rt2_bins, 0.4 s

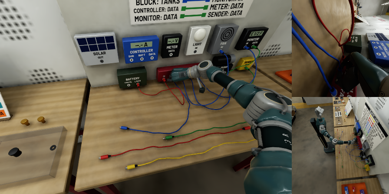R 732 -321 34, 75 2 -66, -2 100 0, 3, tips 19 33 106, 18 58 108, 6 45 62, -10 43 55, -22 42 51. Base. Head -12 45. Camera 132 -22 523, 69 -15 -71, -21 -98 0

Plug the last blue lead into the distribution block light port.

0 134 128 128 128 128 128 255 129 134 124 129 124 124 128 128 128 128 128 128 128 128 128 128 128 128 128 128
